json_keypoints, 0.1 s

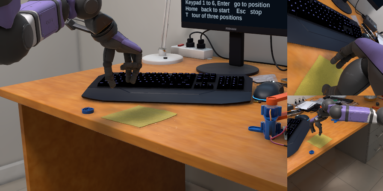R 474 215 95, 0 0 -100, 100 2 0, 45, tips 15 16 122, 24 77 123, 6 76 123, -9 31 78, -19 32 70. Camera -297 -702 368, 65 71 -26, 73 -68 -3
{"arm": {"points": [474.0, 214.8, 215.4, 441.5, 214.3, 95.4, 506.5, 215.6, 95.4], "thumb": [15.2, 16.4, 122.2], "index": [23.8, 76.7, 123.1], "middle": [6.0, 76.0, 123.0], "ring": [-9.0, 31.4, 77.7], "little": [-18.7, 32.2, 70.3]}}

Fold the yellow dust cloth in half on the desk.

{"arm": {"points": [490.3, 185.1, 191.4, 462.2, 184.8, 71.2, 520.1, 186.2, 71.6], "thumb": [15.3, 22.5, 121.1], "index": [23.7, 73.7, 122.6], "middle": [6.0, 73.4, 122.3], "ring": [-9.0, 30.9, 77.1], "little": [-17.6, 32.1, 70.2]}}
